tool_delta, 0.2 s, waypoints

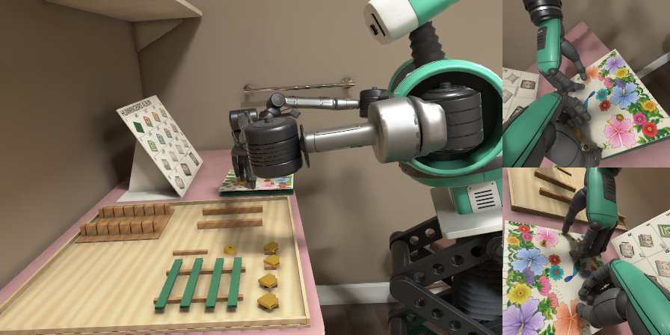R 1 350 1285, 0 100 1, -74 0 -67, 9, tips 15 36 125, 21 59 126, 4 60 125, -13 60 122, -28 62 109. L -20 350 1163, 0 100 0, 4 0 -100, 46, tips 15 -15 124, 21 -76 125, 5 -76 125, -13 -80 122, -28 -81 110. Base. Camera 385, -2 26 97, 100 7 0

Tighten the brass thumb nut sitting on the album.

R499498520501501500509t499494502i500505501m500500500r500500500l500500500 L472488502500500500501t500499500i500499500m499499500r501503500l500500500
